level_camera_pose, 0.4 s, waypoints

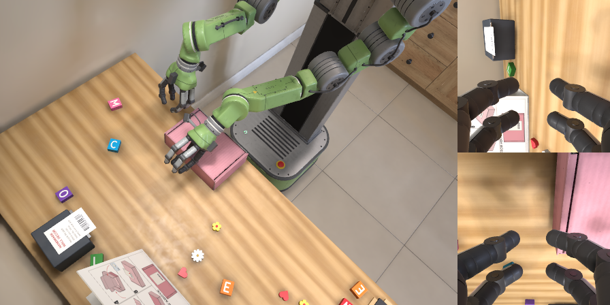R -48 1007 670, -24 94 -24, 71 0 -71, 24, tips 19 -20 146, 18 20 147, -18 20 147, -18 -19 147. L -28 1027 465, -65 50 -57, 38 86 34, 28, tips 18 22 147, 18 -22 146, -18 -22 147, -18 22 146. Base. Camera 1140, 11 89 45, 99 -13 0
R488752418476594476571500429024t500500500i500500500m500500500r500500500 L493757366435550443538586534028t500500500i500500500m500500500r500500500 B500500500

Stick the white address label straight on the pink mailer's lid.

R488751418476594476571500429024 B515497500
